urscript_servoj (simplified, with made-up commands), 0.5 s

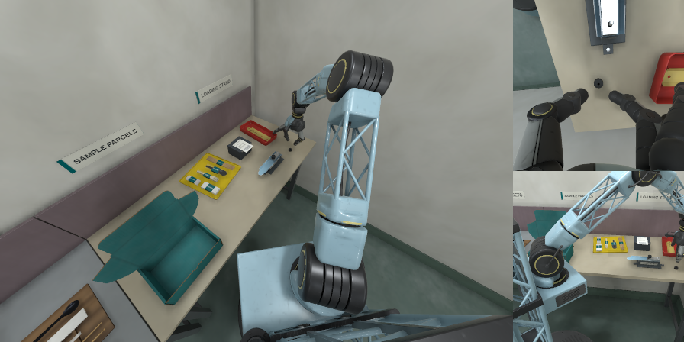R joints 21 46 14 83 -12 52 -40, 817 -162 100, 1 1 -100, 81 59 1, 36, tips 0 -31 176, 30 125 157, 0 29 178, -30 125 156. Torso joints 472. Camera 16 191 818, 63 -10 -77, -15 -99 0
servoj([0.3696, 0.8068, 0.2429, 1.4534, -0.2105, 0.9004, -0.7010])
rq_move(195)
set_thumb([0.000, -0.031, 0.176])
set_index([0.030, 0.125, 0.157])
set_middle([0.000, 0.029, 0.178])
set_ring([-0.030, 0.125, 0.156])
set_torso([0.472])

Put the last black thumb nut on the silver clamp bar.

servoj([0.3808, 0.8631, 0.2596, 1.4478, -0.2571, 0.8581, -0.8213])
set_middle([0.000, 0.030, 0.178])
